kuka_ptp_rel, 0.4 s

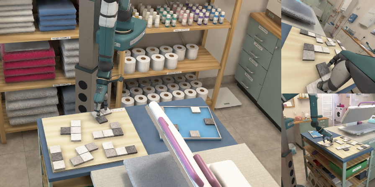R joints 76 49 132 -39 15, 189 -417 905, 16 0 -99, 4 -100 0, 37, tips 16 11 124, 15 83 125, 6 44 74. Torso joints 784. Base. Camera 908 -1768 2099, -30 77 -57, 90 42 10

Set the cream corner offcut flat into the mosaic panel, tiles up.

PTP_REL {A1 1.14, A2 4.93, A3 0.18, A4 -11.33, A5 23.23}
GRIP(37.6)
